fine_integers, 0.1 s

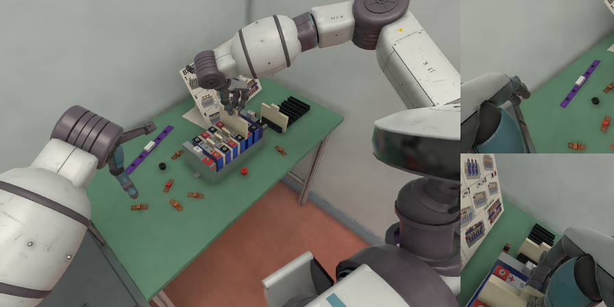R 779 -57 217, 0 -1 -100, 25 -97 1, 7, tips 21 43 153, 34 70 155, 9 71 154. L 600 381 329, 1 0 -100, -99 -15 -1, 119, tips 21 36 139, 30 -151 139, 6 -151 140. Base. Camera 101 331 850, 58 -32 -75, -50 -87 -2
77923,-5662,21727,31090,3987,8,660,2126,4338,15318,3370,7010,15480,881,7068,15427,59968,38070,32917,-23767,20449,-83,11900,2121,3599,13895,3021,-15113,13909,591,-15106,13996,0,0,0

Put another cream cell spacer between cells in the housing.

77911,-5654,18551,31090,3984,-8,0,2343,6038,14791,3180,6093,15160,821,6337,15104,59986,38072,32895,-23768,20449,-79,11900,2123,3602,13895,3024,-15112,13913,597,-15132,13932,-14,10,0
